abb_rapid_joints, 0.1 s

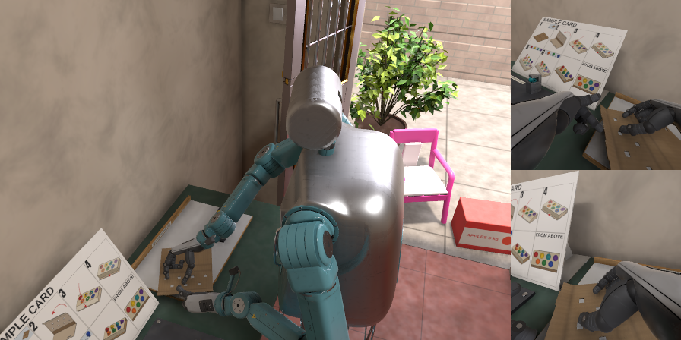R joints 54 23 -93 87 -4 -34 126, 478 45 24, 3 67 -75, 100 -4 0, 26, tips 16 18 124, 16 75 125, 6 44 67. L joints -17 12 -25 113 -36 -30 109, 396 101 40, 51 -64 -57, -78 -63 0, 0, tips 52 -87 90, 16 -55 126, 6 -44 74. Torso joints 319. Base. Camera -14 894 1117, 22 -79 -58, -96 -28 1
T_ROB_R: MoveAbsJ [53.6,22.5,-93.2,86.9,-3.6,-34.1,125.6], vmax, fine, tool0;
T_ROB_R: g_MoveTo 26.1;
T_ROB_R: Set_thumb [16.5,18.2,124.4];
T_ROB_R: Set_index [15.6,74.9,125.0];
T_ROB_R: Set_middle [6.4,43.7,67.0];
T_ROB_L: MoveAbsJ [-17.3,12.5,-25.0,112.8,-35.8,-29.6,108.8], vmax, fine, tool0;
T_ROB_L: g_MoveTo 0.0;
T_ROB_L: Set_thumb [51.8,-86.9,90.4];
T_ROB_L: Set_index [15.8,-55.2,126.2];
T_ROB_L: Set_middle [6.2,-43.7,74.3];
Set_torso [319.1];
Set_base [0.0,0.0,0.0];

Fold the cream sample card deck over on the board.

T_ROB_R: MoveAbsJ [54.7,23.8,-93.6,88.0,-2.2,-31.6,124.7], vmax, fine, tool0;
T_ROB_R: g_MoveTo 26.8;
T_ROB_R: Set_thumb [14.7,18.8,124.2];
T_ROB_R: Set_index [15.1,76.4,125.0];
T_ROB_R: Set_middle [6.4,43.7,68.9];
T_ROB_L: MoveAbsJ [-16.8,13.1,-24.6,112.5,-35.0,-29.5,108.8], vmax, fine, tool0;
T_ROB_L: Set_thumb [29.8,-43.9,79.4];
T_ROB_L: Set_index [11.8,-50.3,124.4];
T_ROB_L: Set_middle [6.4,-43.7,75.1];
